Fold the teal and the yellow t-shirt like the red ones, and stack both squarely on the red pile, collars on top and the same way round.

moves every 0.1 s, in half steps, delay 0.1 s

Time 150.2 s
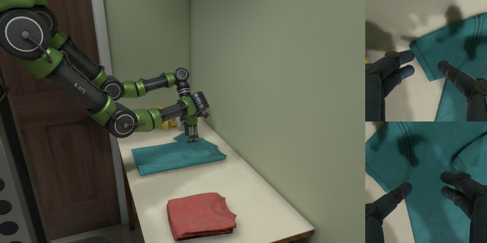C524 R502650547494598519531520407038t500472645i512527646m488527646e442595469 L500648578500600500532500405031t500524646i512476647m488477647e414594562

R406464495490500497500t500502500
R402470491490500497500t500504499i500496499m500496499 L498502500t500496499i500503500m500503500
R403478489490500499500t500501500i500498500m500498500 L498504500t500499500i500501500m500501500
R405488487490500499500t500503500i500498500m500498500 L498504500
R407494487492500499500t500500501 L498504500
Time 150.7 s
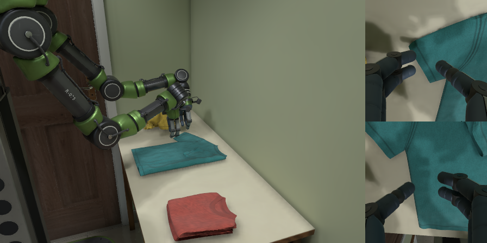C524 R482643546497599512532512406031t500476645i512524646m488524646e428603465 L500649578500600500532500405027t500522645i512478646m488478646e414594562

R407500485492500499500t500503500i500498500m500498500 Lt500501500
R407504483492500499500t500500501i500499501m500499501 L498504498
R407508483492500497500t500502499i500499500m500499500 L498504498
R407510483492500497500t500500501i500501500m500501500 L498504498
R411512484492500497500i500499500m500499500 L498504500
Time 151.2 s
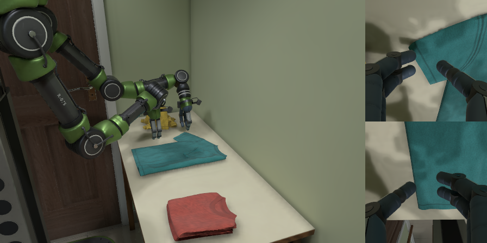C524 R462644543499600505532506405027t500478645i512522646m488522646e415609459 L500650578500600500532500405028t500523645i512478646m488478647e414594562

R417514485492500499500t500499500i500500501m500500501 L498504500
R427518486494500499500i500499500m500499500 L498506500
R437524487496500499500 L500508498
R453532488 L500510498
R465536489 L498510498
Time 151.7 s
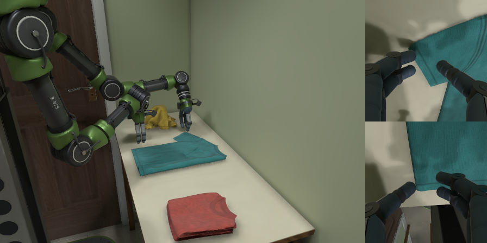C524 R445648540500600501532501405028t500477645i512522646m488522646e406612452 L500652578500600500532500405028t500523645i512478646m488478647e414594562

R479532493 L498508498
R487522494 L498506498
R492510497
R496504497
hold
